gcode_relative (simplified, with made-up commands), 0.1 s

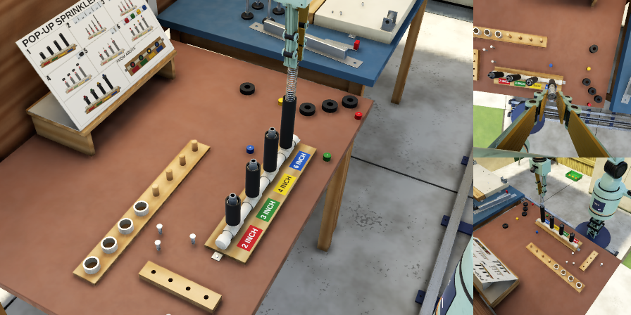R 668 -255 360, 0 0 -100, 0 -100 0, 26. Camera 251 834 1109, 34 -64 -69, -88 -47 0

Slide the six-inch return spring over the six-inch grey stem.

G91 G1 X0.1 Y0.0 Z-19.7 A0.0 B0.0 C0.0 S22.8
